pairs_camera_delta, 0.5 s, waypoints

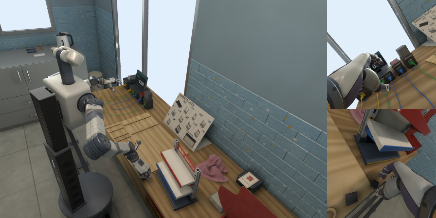R -126 419 1367, -7 82 57, 90 30 -33, 38, tips 15 20 124, 23 73 126, 6 73 125, -10 40 66, -22 39 60. L -419 -195 1966, 53 57 62, -76 65 5, 70, tips 15 -5 125, 24 -89 126, 7 -89 125, -10 -40 66, -22 -39 60. Base. Camera 1176, 6 -82 -57

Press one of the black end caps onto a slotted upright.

R: position x=-1 y=+12 z=+9 rotation rx=+0.0 ry=-0.4 rz=-0.3 grip=+1 thumb thumb_x=+0 thumb_y=+0 thumb_z=+1 index index_x=+0 index_y=+0 index_z=+0 middle middle_x=+0 middle_y=+0 middle_z=+0 little little_x=+0 little_y=+0 little_z=+0 | L: position x=+0 y=+0 z=+0 grip=-1 thumb thumb_x=+0 thumb_y=+0 thumb_z=+0 index index_x=+0 index_y=+0 index_z=+0 middle middle_x=+0 middle_y=+0 middle_z=+0 ring ring_x=+0 ring_y=+0 ring_z=+0 little little_x=+0 little_y=+1 little_z=+0 | base forward=+0 left=+0 turn_left=+0.0
